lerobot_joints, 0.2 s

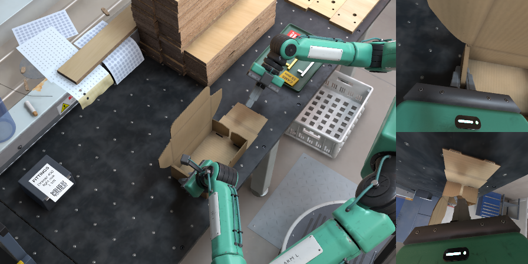R joints 26 30 -33 110 73 -68 115, 533 -44 956, 15 79 -59, -92 -11 -37, 0. L joints 51 56 -77 115 27 -59 64, 595 264 890, 64 -7 -77, -12 -99 0, 9. Torso joints 702. Base. Camera 168 876 2308, 28 -46 -84, -87 -50 -2
{"right_j1.pos": 25.5, "right_j2.pos": 29.6, "right_j3.pos": -33.4, "right_j4.pos": 110.1, "right_j5.pos": 73.4, "right_j6.pos": -68.3, "right_j7.pos": 115.2, "right_grip.pos": 0, "left_j1.pos": 51.0, "left_j2.pos": 56.4, "left_j3.pos": -76.6, "left_j4.pos": 114.8, "left_j5.pos": 27.0, "left_j6.pos": -59.5, "left_j7.pos": 63.6, "left_grip.pos": 8, "t1.pos": 701.8, "forward.pos": 0.0, "left.pos": 0.0, "turn_left.pos": 0.0}

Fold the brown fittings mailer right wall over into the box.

{"right_j1.pos": 25.5, "right_j2.pos": 33.6, "right_j3.pos": -32.9, "right_j4.pos": 112.2, "right_j5.pos": 73.7, "right_j6.pos": -68.8, "right_j7.pos": 108.0, "right_grip.pos": 0, "left_j1.pos": 50.2, "left_j2.pos": 57.3, "left_j3.pos": -76.0, "left_j4.pos": 114.5, "left_j5.pos": 27.4, "left_j6.pos": -56.6, "left_j7.pos": 64.1, "left_grip.pos": 0, "t1.pos": 701.6, "forward.pos": 0.2, "left.pos": -0.1, "turn_left.pos": 0.0}
